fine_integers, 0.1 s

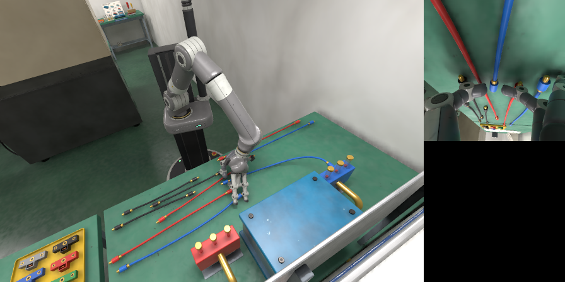R 522 176 18, 9 -45 -89, 96 27 -4, 26, tips 0 -26 158, 30 124 158, 0 24 160, -30 125 157. Base. Camera 1047 119 811, -72 3 -70, 16 98 -12
52228,17612,1813,16581,22001,-4410,2621,0,-2581,15795,3034,12410,15757,0,2370,16031,-3034,12463,15706,0,0,0

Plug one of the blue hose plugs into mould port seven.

52298,17440,1465,16591,22021,-4409,2651,0,-2594,15790,3034,12810,15357,0,2384,16065,-3034,12508,15701,4,1,-2
